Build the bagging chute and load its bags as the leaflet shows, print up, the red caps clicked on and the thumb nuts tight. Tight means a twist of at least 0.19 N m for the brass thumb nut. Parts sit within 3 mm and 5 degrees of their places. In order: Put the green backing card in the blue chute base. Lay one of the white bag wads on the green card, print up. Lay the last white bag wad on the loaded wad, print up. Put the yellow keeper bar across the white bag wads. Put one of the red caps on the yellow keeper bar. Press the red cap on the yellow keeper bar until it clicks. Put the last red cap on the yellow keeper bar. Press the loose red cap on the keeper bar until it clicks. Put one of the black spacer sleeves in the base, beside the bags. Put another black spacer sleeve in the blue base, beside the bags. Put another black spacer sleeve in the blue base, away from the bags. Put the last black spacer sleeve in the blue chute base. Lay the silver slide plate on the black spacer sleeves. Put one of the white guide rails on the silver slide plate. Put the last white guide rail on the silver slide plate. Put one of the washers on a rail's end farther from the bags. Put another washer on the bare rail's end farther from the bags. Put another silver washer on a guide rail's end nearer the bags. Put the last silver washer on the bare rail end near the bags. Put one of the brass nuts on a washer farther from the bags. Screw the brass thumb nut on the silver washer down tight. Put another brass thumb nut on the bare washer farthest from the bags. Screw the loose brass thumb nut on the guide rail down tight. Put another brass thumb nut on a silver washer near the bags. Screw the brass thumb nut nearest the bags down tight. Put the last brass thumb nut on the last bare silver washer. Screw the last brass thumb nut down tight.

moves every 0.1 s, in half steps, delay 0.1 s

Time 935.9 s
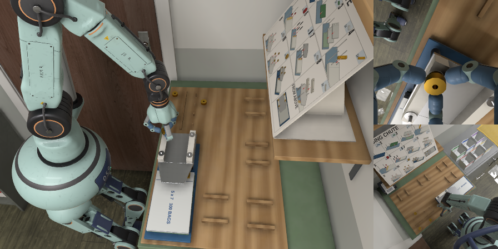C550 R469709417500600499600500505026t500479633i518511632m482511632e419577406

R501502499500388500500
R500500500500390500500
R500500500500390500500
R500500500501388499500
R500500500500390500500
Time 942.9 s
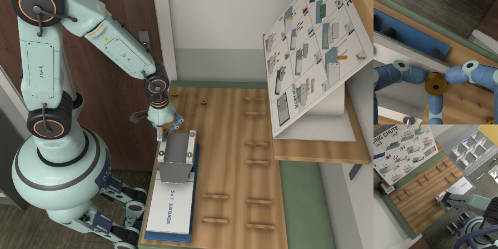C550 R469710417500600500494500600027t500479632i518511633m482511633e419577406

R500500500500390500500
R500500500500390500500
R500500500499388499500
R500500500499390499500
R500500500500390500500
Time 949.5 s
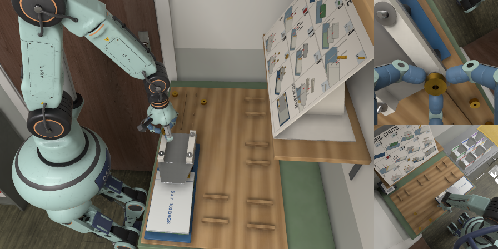C550 R469710417500600500445500584027t500478632i519511633m481511632e419577406

R500500500500388500500
R500500500500388500500
R500500500501398499500t500505500i495498500m504497500
R500500500501444499500
R500500500500492500500i495497500
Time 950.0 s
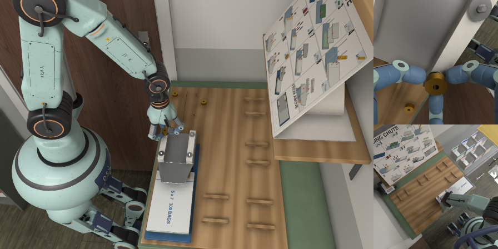C550 R469710417500600500400500502023t500481632i517510633m483510633e419577406

Rt500499500i499499499m501500499
R500500500500504500500t500501498i496497497m504498497
Rt500502498i495497496m505497497
Rt500502499i497498498m503498498
R500500500500508500500
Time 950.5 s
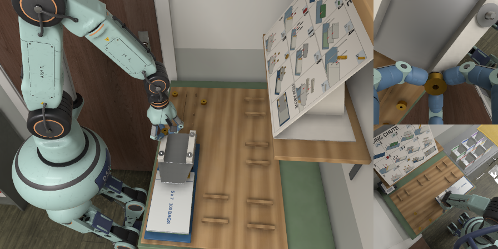C550 R469710417500600500400500504020t500482632i515509633m484509632e419577406

R501500499499548499500
R501498499499592499500i497499498
R500498500500612500500
R500500500500616500500i496499498m503497498
R501500499500618500500t500502499
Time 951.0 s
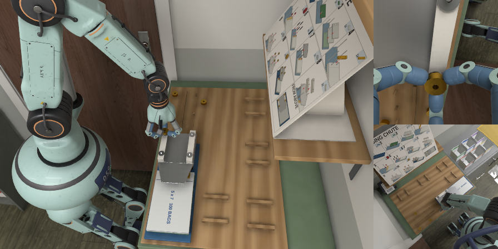C550 R469710417500600499425500566021t500482632i516509633m484510632e419577406

R500500500500616500500m504497498
R500500500500618500500
R500500500500618500500
R500500500500614500500
R500500500500616500500
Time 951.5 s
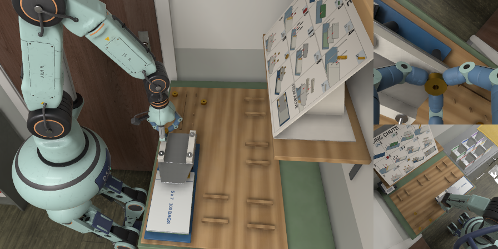C550 R469710417500600499524501597020t500482632i515509633m484509632e419577406

R500500500501616499500
R500500500501616499500
R500500500501616501500
R500500500501618501500
R500500500500616500500
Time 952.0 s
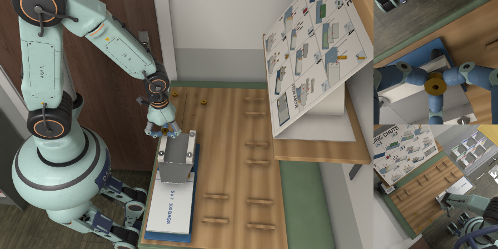C550 R469710417500600500597501523020t500482632i515509633m484509632e419577406

R500500500500616500500m503496498
R500500500500614500500
R500500500500616500500
R500500500500616500500
R500500500500616500500
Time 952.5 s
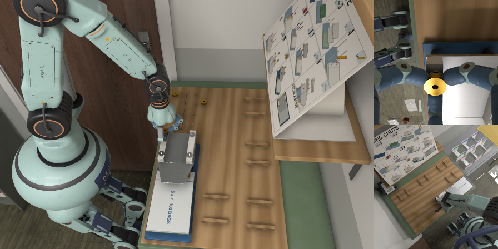C550 R469710417500600500565500424020t500482632i515509632m484509632e419577406

R500500500500616500500
R500500500500616500500
R501500501500616500500
R501500501500618500500
R501500501500616500500
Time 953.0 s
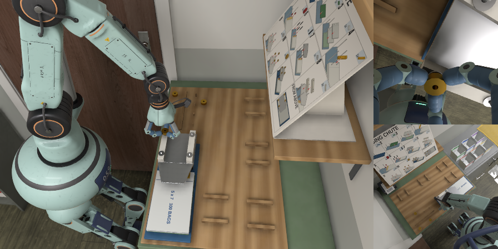C550 R469710417500600500463500407020t500482632i515509632m484509633e419577406

R500500500500610500500i498498499m503498498
R500500500499580501500t500501499i499499499m501499499
R501500501499538501500t500499500i501501500m499500500
R501500501500472500500t500497500i502502500m497501500
R500500500500418500500m498501500
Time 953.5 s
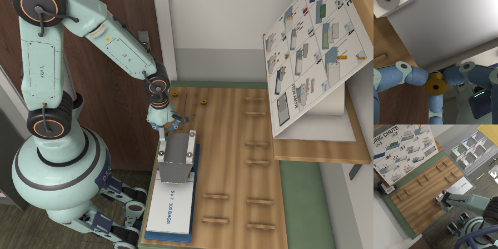C550 R469710417500600500413499450022t500481632i516510633m483509633e419577406

R500500500500392500500t500499500
R500500500500388500500
R500500500500388500500i501500500
R500500500500388500500
R500500500500390500500t500499501
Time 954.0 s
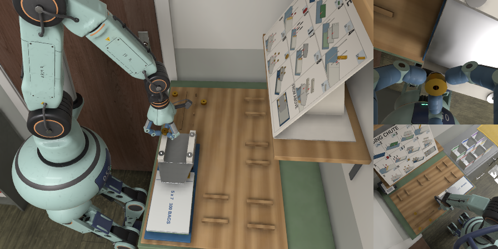C550 R469710417500600499495499400026t500479632i518511633m481510633e419577406

R500500500500390500500m500501500
R500500500500388500500
R500500500500388500500
R500500500500390500500
R500500500500390500500
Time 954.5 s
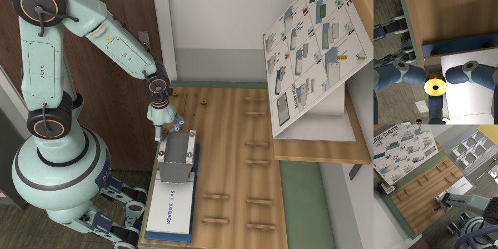C550 R469710417500600499584499446027t500478633i518511633m481511633e419577406

R500500500500390500500
R500500500500390500500
R500500500500390500500
R500500500499388501500
R500500500499390501500
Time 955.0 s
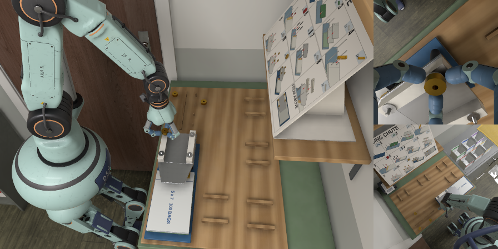C550 R469710417500600500589500546027t500478633i518511633m481511633e419577406

R500500500500390500500
R500500500500388500500
R500500500500390500500
R500500500500388500500
R501500499500390500500
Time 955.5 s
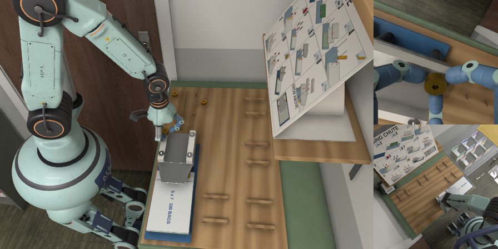C550 R469710417500600500505500600027t500478633i518511633m481511633e419577406

R500500500500390500500
R500500500500390500500
R500500500500388500500
R500500500500388500500
R500500500500390500500
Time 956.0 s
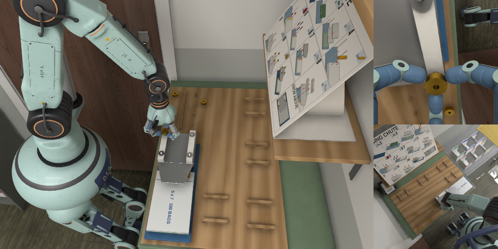C550 R469710417500600500416500554027t500478633i518511633m481511633e419577406

R500500500499398499500t500505500i496497500m505497500
R500500500499442499500
R500500500500490500500t500505500i495497500
R500500500t500500499i498499499m501499499
R500500500500504500500t500502498i496497497m504498497
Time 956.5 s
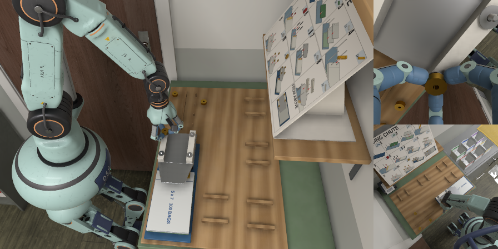C550 R469710417500600499400500503021t500482634i516509634m484509634e419577406

Rt500503497i495497496m505497496
hold
R500500500500510500500t500504498i493496496m506496496
R500500500500550500500t500508495i488493492m512493492
R500500500500592500500t500512492i483490487m517490487
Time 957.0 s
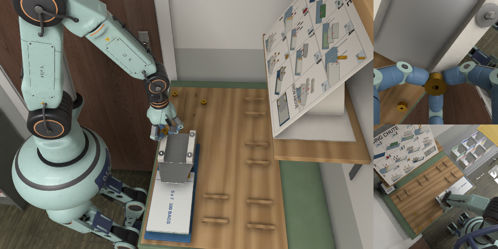C550 R469711417500600499401500512020t500482632i516509633m485509632e419577406

R501498499500610500500t500512492
R501498499500614500500
R501498499500616500500
R500498500500614500500
R500498500500614500500
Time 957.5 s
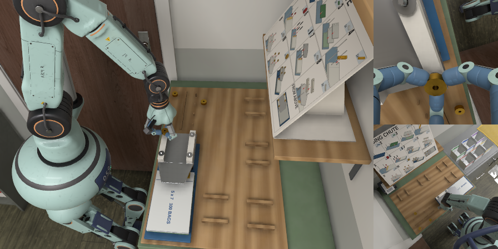C550 R469711417500600499460501592018t500483632i515508632m486509632e420577406

R500498500500612500500
R500498500500602500500
R500498500501590499500
R500498500501584499500m514489487
R499498499500580500500t500510494i485493489m512490490
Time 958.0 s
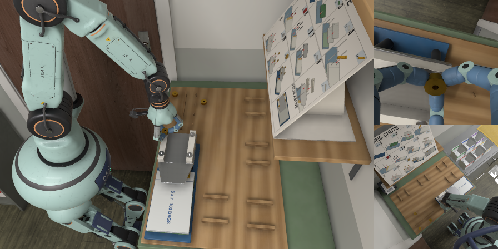C550 R469711417500600500552500585018t500483632i515508632m487509632e419577406

R500498500500572500500t500508495i488495491m509491492
R500498500500562500500
R500498500500556500500i488494492
R500498500500554500500
R500498500500554500500
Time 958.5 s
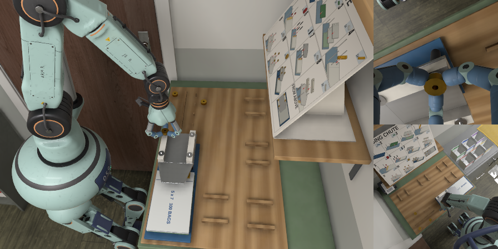C550 R469711417500600499592500539018t500483632i515508632m486509632e420577406

R500498500500556500500
R500498500500556500500
R500498500500556500500
R500498500500554500500
R499498501500554500500
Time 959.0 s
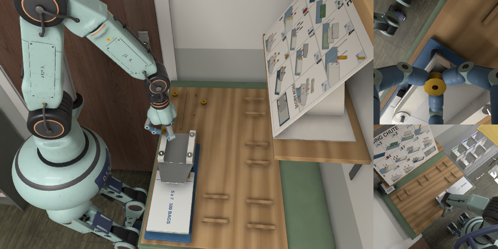C550 R469711417500600499599500488018t500483632i515508632m486509632e420577406

R499498501501556499500i487494491m510490491
R500498500501556499500
R500498500500556500500t500510494i486493490m512489490
R499498501500556500500t500512492i484492488m514488488
R499498501500556500500
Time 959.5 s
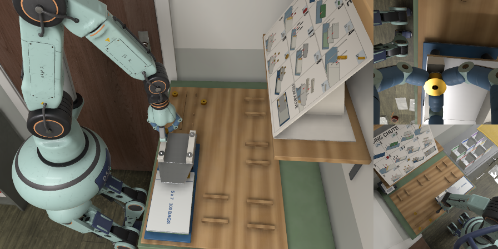C550 R469711417500600500580500440018t500483632i515508632m486509632e420577406

R500498500500556500500
R500498500500554500500i483492488
R500498503500556500500
R501498501500556500500
R501498501500552500500i483493488m512486488
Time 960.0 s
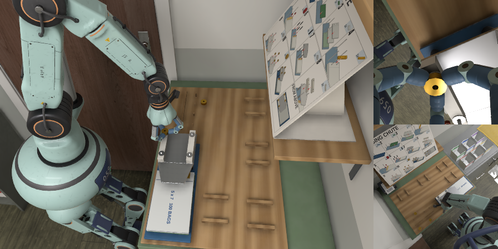C550 R469711416500600500539500408018t500483632i515507632m487510632e420577406

R501498501500540500500
R501498501500526500500i482495488m512484488
R501498501500520500500
R501498501500520500500
R501498501500520500500
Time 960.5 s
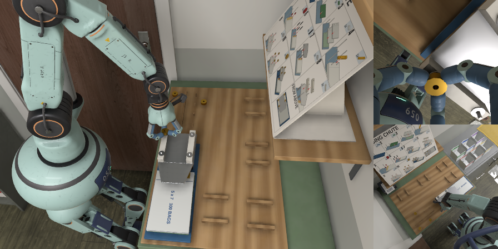C550 R469711417500600500510500401018t500483632i516506632m487510632e420577406

R501498501500520500500i481496488m511483488
R503498500499520499500
R503498500499518499500i480496487m513489489
R503498500500518500500
R503498500501520501500m515493489
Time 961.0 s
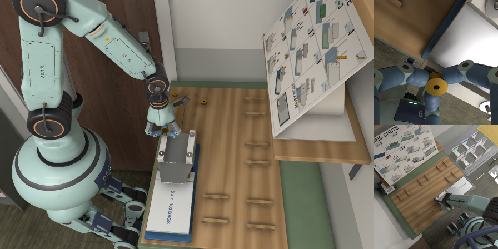C550 R468711417500600499493499400017t500483632i516506632m485504631e419577406

R500500500500494500500
hold
hold
hold
hold
Rt500506496i488496493m509495494
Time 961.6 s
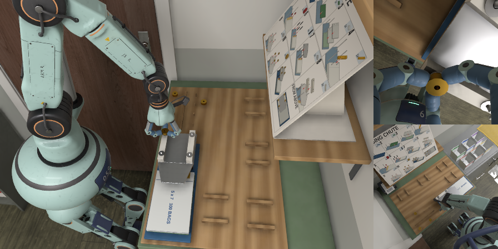C550 R468711417500600499494499400018t500483631i517507632m484505631e419577406

Rt500501499i497499499m502499499
Rt500498500i501501500m499501500
Rt500496500i502502500m497502500
Rt500496500i503503500m496502500
hold
Rm498502500
Ri500501500m499503501
R500492500t500497501i501502500m498504501
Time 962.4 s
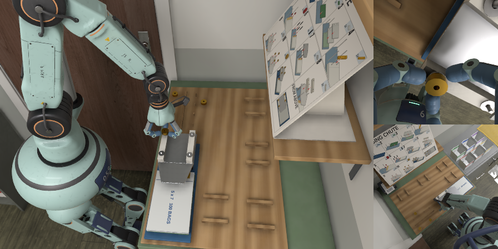C550 R469711417500600500494500400028t500479632i521510633m480507632e419577406

R500472500m499504501
R501462510500490500500i501502500
R501474535500462500500
R504496561500436500500i500501500
R506518575500422500500
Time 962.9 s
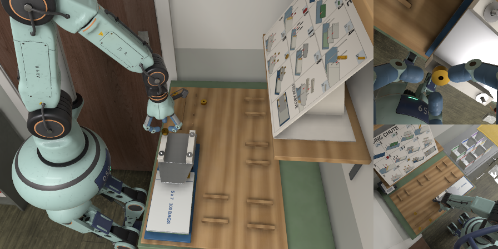C550 R469705422501600499513499401032t500476633i521512633m479512633e415576407

R505532579500416500500
R505538579500414500500
R505538579501416501500
R505536579501416501500
R505540576501418501500
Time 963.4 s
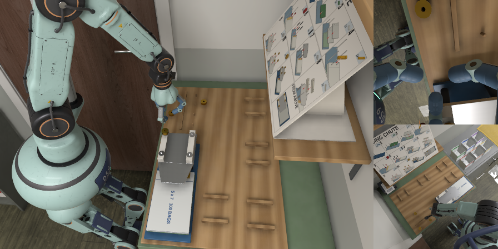C550 R471714444500600499580499440033t500476633i521512633m479512633e428582418

R505546571501424501500
R504552558501438499500
R503548531501466499500
R499536510503488500500
R500518500
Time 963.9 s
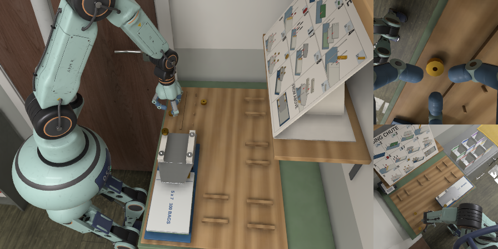C550 R472726458500600499599500489033t500476633i521512633m479512633e438590429

hold
R500500500500500500500
hold
R500502500
R499506499
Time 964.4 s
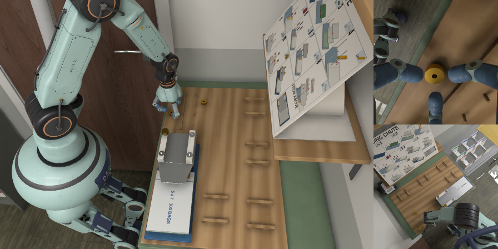C550 R472728458500600500599500490033t500476633i521512633m479512633e439590429

R497510500
R497512500
R499512501
R500510500
R500510500
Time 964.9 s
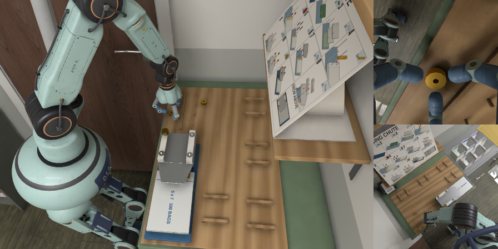C550 R471730458500600500599500490033t500476633i521512633m479512633e440592430

R500512500
hold
R500504500
Rt500502500i499499500m501500500
Rt500505500i495497500m504498500
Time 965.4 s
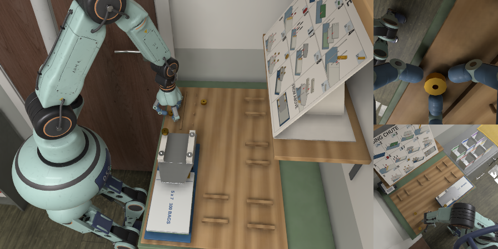C550 R471732458500600500599500490033t500476633i521512633m479512633e441593431

Rt500505500
Rt500504500i495497500m504497500
Rt500503500i495497500m504497500
Rt500503500i495497500m504497500
Rt500500499i498499498m502499498
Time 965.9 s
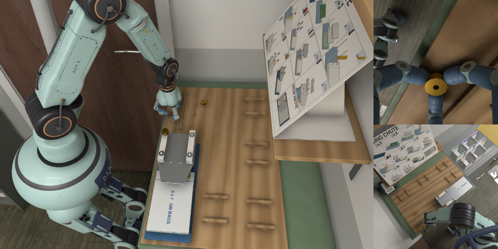C550 R471732458500600500599500490021t500481633i516509633m484509633e441593431

Rt500502497i496498496m505498496
Rt500503497i495497495m506498495
R500498500m505498497
R500494500t500502499
R500492500i495498498
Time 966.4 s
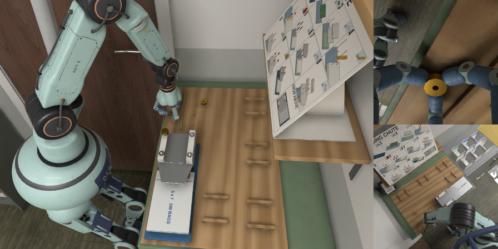C550 R471732458500600500599500490020t500481632i515508632m485509632e441592431

R500492500
R500494500
hold
hold
R501496499499498499500
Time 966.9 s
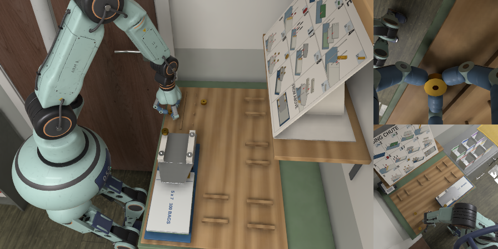C550 R471731458500600500599500490020t500481632i515508632m485509632e440592430

R503478494499488499500
R506462489500474500500
R510458476500450500500
R516462465499426501500
R520470461499416501500
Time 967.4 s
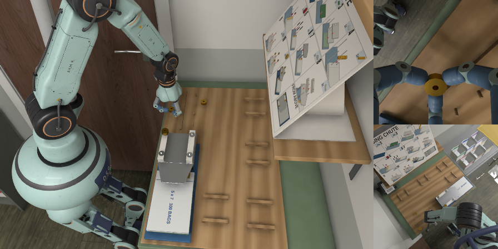C550 R473723454501600499598499518020t500481632i515508632m485509632e435587424

R523476458499410501500
R520480458500410500500
R520480458500408500500
R522478456497408500500
R520478458497410500500
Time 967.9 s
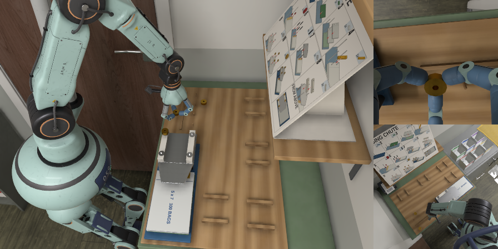C550 R478717442500600499551500586020t500481632i515508632m485509632e433584417

R520478458499410501500
R520480458499408501500
R520480458497408500500
R522478459497410500500
R520478458499410501500
